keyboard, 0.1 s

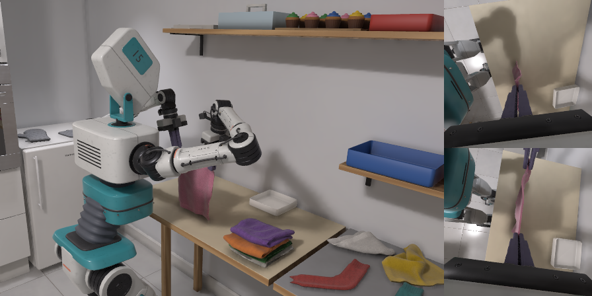R -21 491 1413, -12 97 22, 70 -7 71, 3. L -172 490 1561, 22 97 -12, 70 -7 71, 4. Base. Camera 1514, 1 28 96, 100 -4 0

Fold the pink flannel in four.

R> x3 L> x4
